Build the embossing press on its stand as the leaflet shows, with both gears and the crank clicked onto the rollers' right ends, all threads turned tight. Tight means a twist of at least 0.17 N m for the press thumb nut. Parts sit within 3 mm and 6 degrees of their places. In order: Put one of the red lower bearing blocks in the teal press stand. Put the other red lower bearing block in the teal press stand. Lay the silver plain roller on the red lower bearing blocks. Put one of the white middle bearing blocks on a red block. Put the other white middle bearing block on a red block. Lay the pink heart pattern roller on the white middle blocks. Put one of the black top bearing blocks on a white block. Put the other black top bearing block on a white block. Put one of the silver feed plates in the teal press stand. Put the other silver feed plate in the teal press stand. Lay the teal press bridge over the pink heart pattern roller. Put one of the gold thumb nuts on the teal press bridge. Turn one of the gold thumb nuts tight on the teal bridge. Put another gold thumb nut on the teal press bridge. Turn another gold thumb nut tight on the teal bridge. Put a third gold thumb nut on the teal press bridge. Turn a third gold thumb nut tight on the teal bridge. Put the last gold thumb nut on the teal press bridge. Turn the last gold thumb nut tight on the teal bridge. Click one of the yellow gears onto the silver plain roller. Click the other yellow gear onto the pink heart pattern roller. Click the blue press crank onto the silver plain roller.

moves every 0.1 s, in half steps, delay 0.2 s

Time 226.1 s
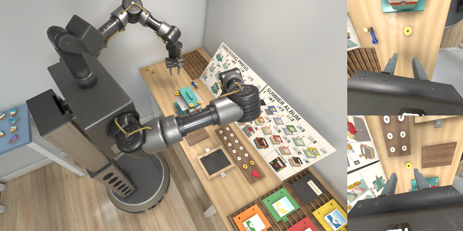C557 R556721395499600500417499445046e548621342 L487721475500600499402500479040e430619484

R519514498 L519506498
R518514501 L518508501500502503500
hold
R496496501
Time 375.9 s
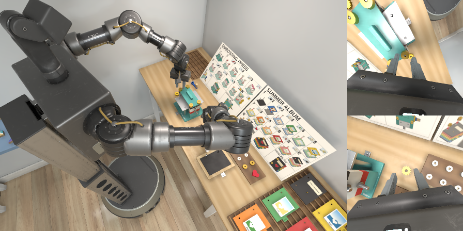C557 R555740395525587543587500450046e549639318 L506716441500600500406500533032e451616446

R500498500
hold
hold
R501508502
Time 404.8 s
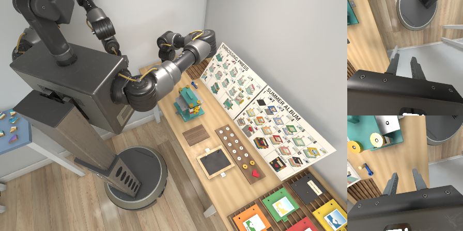C557 R488718455501600501409501458039e532627423 L422689439501600501400501494032e390584479

B507500499
B507500499
B507500498
B508500498
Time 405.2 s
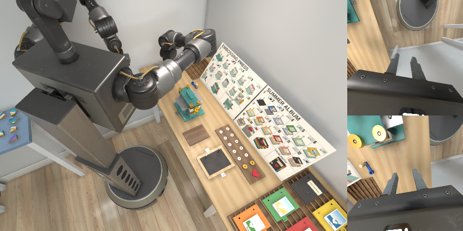C557 R491721461500600500409500458039e533627425 L425690446500600499400500494032e391584482

B509500498
B509500498
B510500498
B511500498
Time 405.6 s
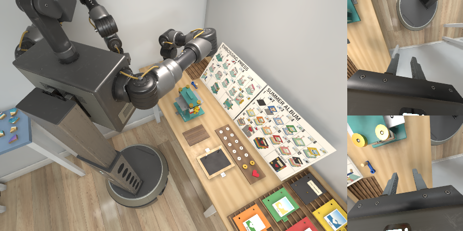C557 R492720462500600500409501459039e535627428 L426690447500600500400500495032e393584485

B511500498
B511500498
B511500498
B511500498
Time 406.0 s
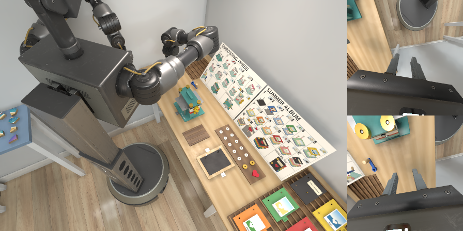C557 R494720466500600500409501459039e537627431 L428690451500600500400500496032e396584489

B511500498
B511500498
B511500498
B511500498
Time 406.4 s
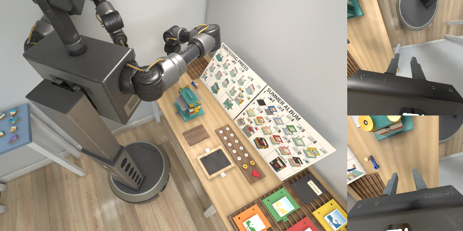C557 R497720470500600500408500460039e539627435 L430690456500600500400500496032e398584494

B511500498
B510500498
B509500498
B509500498
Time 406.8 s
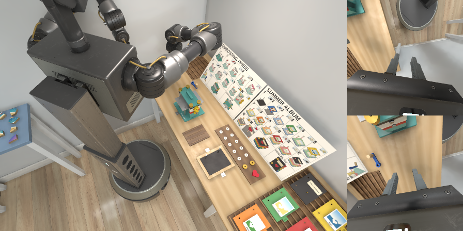C557 R499720473500600500408500460039e541627438 L433690460500600500400500497032e401584498

B509500498
B508500498
B507500499
B506500499
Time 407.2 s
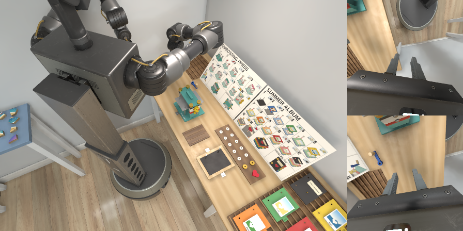C557 R501720476500600500408500461039e543627440 L435690463500600500400500497032e403584501

B505500499
B504500499
B503500500
B502500500
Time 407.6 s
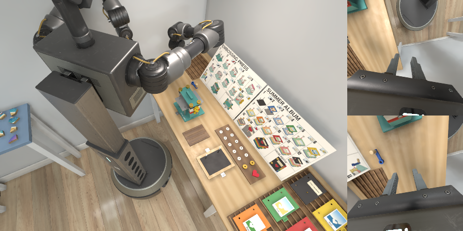C557 R502720478500600500408500461039e544627442 L436690465500600500400500498032e404584503

hold
hold
hold
hold
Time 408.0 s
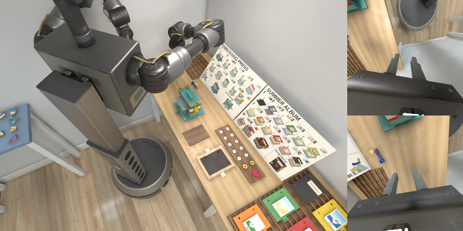C557 R503720478500600500408500461039e545627443 L436690465500600500400500498032e405584504

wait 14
R512502505499498498500
R531504512495496497500e494478508
R557514525487488491500e475476522
R579528535477480484500e452492541
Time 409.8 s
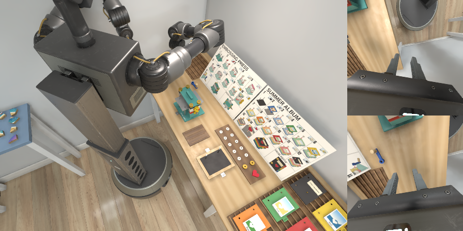C557 R504720479501600500408501460039e544626443 L436690465500600500400500498032e405584503

R590552536469474480500e425522558
R588568530465474479500
R572566516470476482500
R548566500477480486500
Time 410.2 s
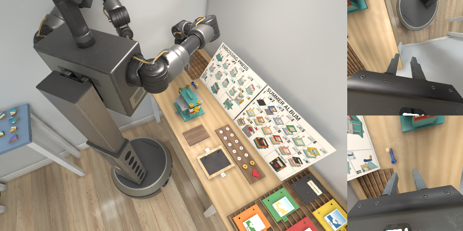C557 R522729486515597480416502446039e531628453 L436690465500600500400500498032e405584503

R527548492487488491500
R514532490494494495500
R507516494
R501508498499500498500
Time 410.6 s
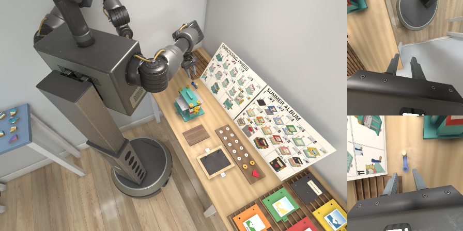C557 R529739486523593471421500438039e519639457 L436690465500600500400500498032e405584504

R500500500
hold
R500498500
hold
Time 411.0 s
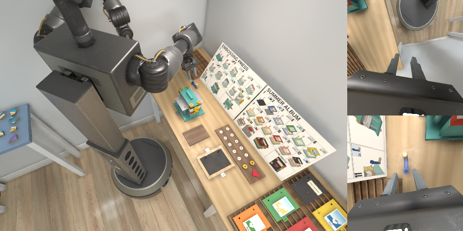C557 R529741485524593471422501438039e519640457 L436690465500600500400500498032e405584504

hold
hold
R500510500
R501520498
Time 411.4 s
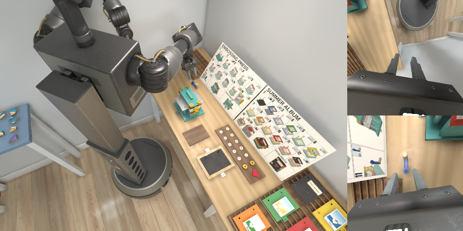C557 R530741485524593471422501438039e519639457 L436690465500600500400500498032e405584504

R503538495500498500500
R505550496500496500500
R505552496500496500500
R503544495
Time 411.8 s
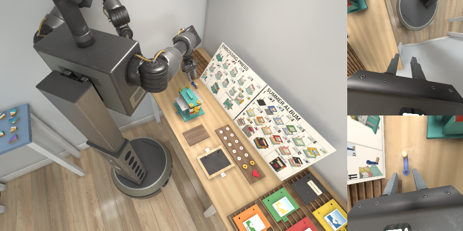C557 R530747485524593471422501437039e516645457 L436690465500600500400500498032e405584504

R503530495
R501518498
R501508498
hold
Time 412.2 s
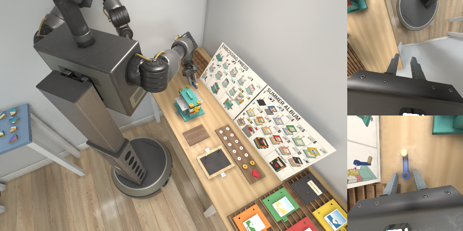C557 R531755484524593471423500436039e513651456 L436690465500600500400500498032e405584504

R500500500
R500500500500500500461
hold
hold
hold
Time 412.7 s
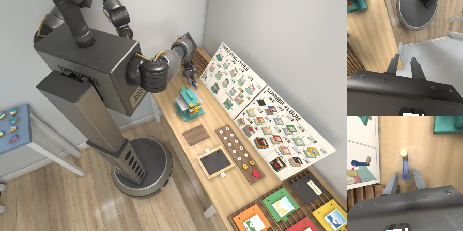C557 R531755484524593471423501436039e513652456 L436690465500600500400500498032e405584504

hold
hold
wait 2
R498486501
R499470498
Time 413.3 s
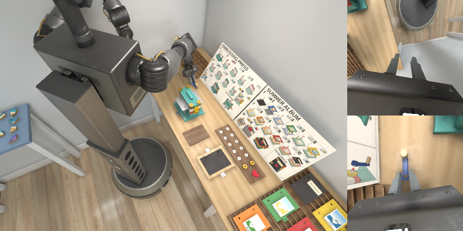C557 R531755484524593471423501436020e513652456 L436690465500600500400500498032e405584504

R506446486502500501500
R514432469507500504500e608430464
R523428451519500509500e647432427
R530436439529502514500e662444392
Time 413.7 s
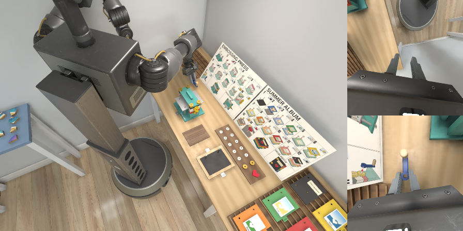C557 R532744480523594475423502436020e526642454 L436690465500600500400500498032e405584503

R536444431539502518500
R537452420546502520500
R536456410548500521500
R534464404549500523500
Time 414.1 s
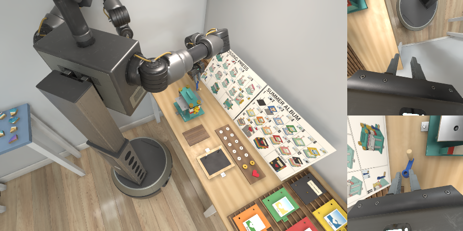C557 R539733468513599499422510438017e558631427 L436690465500600500400500498032e405584504

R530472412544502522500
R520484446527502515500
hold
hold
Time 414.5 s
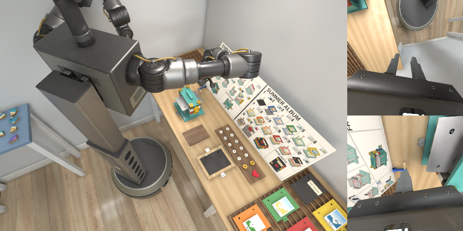C557 R545727451499596528420516442000e574630387 L436689464500600500400500498032e405584504

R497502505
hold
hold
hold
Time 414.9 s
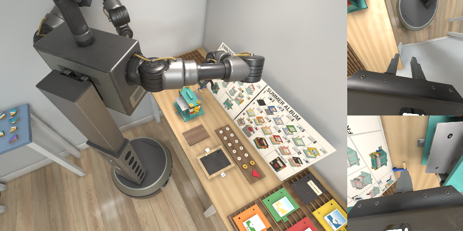C557 R544728452499596527420516442000e574630387 L436690466500600500400500497032e405584504

R507504496502500501534
R513512496506502507500
R521528492515506516500
R522540489524510526500
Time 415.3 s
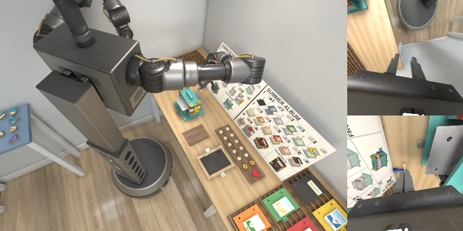C557 R546729451498596529419515443016e575631384 L436690465500600500400500498032e405584504

R519554494531512535500
R512558505534510538500
R501554516531508533500
R492542523524508526500
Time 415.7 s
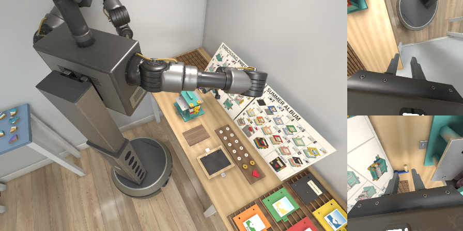C557 R550739450480586547413507451034e574638371 L436690464500600500400500498032e405584504

R490526522515504516500
R491518513507502510500
hold
R498504501
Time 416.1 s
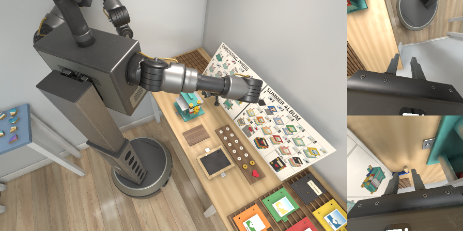C557 R548746454471577557411500454034e573645371 L436690465500600500400500498032e405584504

R500500500
hold
hold
hold
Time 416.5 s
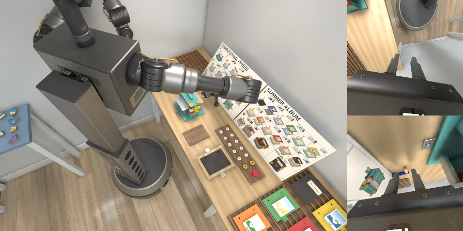C557 R548746454471577557411500455034e573646372 L436690465500600500400500498032e405584504

hold
R497504509
R490510522
R482512537500498500500
R476514547500496500500e494514550
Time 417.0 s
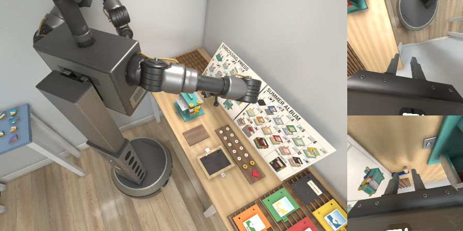C557 R547747456471576557411500455034e572647374 L436690465500600500400500498032e405584504

R479522542500496500500
R487530527
R493530512
R495520506
